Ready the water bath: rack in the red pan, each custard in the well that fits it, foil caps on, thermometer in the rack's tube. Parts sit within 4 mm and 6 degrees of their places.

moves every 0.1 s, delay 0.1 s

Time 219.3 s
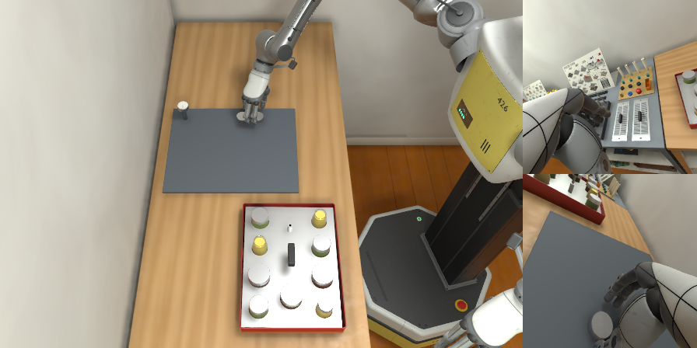C557 R497808514500600500450500413057t513515634i526587635m506588635r489543571e563698567 L593728310500600500586500551104t509510633i525388635m506387635r489387631e699659306

R500504501t501503500i500496500m500497500
R500510501t501505500i500495500m500495500
R501513501i500495500
R501510500t501504500i500495500m500495500
R501505500t501504500i500495500m500495500
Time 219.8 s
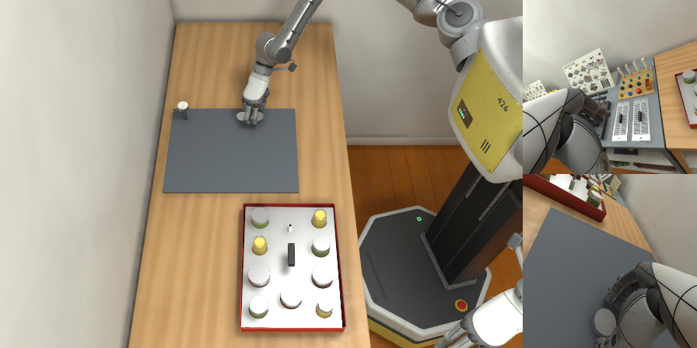C557 R497812515500600500450500413048t513519634i526583635m506583635r489543571e563701567 L593728310500600500586500551104t509510633i525388635m506387635r489387631e699659306

Ri500495500m500495500
Rt501504500i500495500m500495500
Rt501504500i500495500m500495500
Ri500495500m500495500
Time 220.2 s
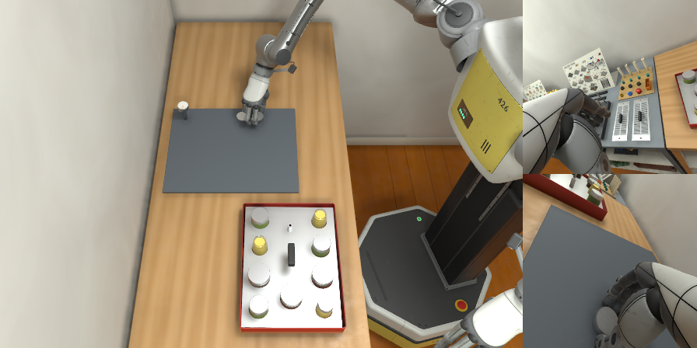C557 R497813514500600500450500413040t514522634i526578635m506578635r489543571e563702566 L594728310500600500586500551104t509510633i525388635m506387635r489387631e699659306

Rt501504500i500495500m501495500
Rt500499500i500494500m501500500
Rt500502500i499498500m500499500
Rt501507499i499497499m500497499r500501499
